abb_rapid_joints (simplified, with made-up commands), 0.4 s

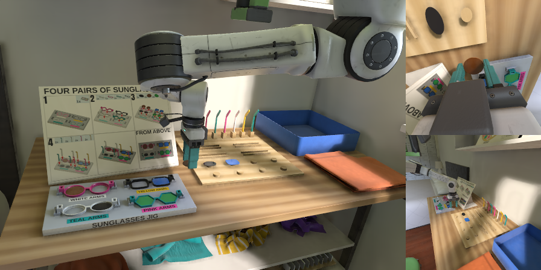R joints -88 84 114 104 -78 -69 64, 652 241 75, 0 0 -100, -99 -12 0, 46. Torso joints 462. Base. Camera -172 419 508, 90 -23 -37, -21 -97 9
MoveAbsJ [-88.4,83.6,113.8,103.5,-77.7,-68.8,64.1], v10, fine, tool0;
g_MoveTo 45.8;
Set_torso [461.7];
Set_base [0.0,0.0,0.0];

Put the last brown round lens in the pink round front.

MoveAbsJ [-95.7,84.7,113.5,93.2,-82.7,-67.1,82.5], v300, fine, tool0;
g_MoveTo 41.0;
Set_torso [460.8];
